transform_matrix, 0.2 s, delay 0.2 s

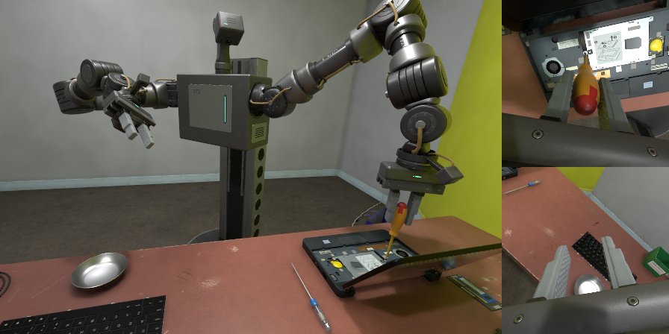R 521 132 274, 33 83 -46, 82 0 57, 36. L 274 666 136, 0 0 -100, 34 -94 0, 27. Camera 835 606 389, -82 -48 -32, -52 85 5
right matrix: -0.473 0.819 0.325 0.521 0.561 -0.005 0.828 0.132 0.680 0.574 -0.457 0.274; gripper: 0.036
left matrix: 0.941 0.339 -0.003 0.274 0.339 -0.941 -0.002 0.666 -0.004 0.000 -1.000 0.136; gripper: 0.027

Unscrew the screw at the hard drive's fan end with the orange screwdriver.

right matrix: -0.473 0.819 0.326 0.521 0.561 -0.005 0.828 0.133 0.679 0.574 -0.457 0.274
left matrix: 0.278 0.961 -0.004 0.275 0.961 -0.278 0.000 0.667 -0.001 -0.004 -1.000 0.133; gripper: 0.000
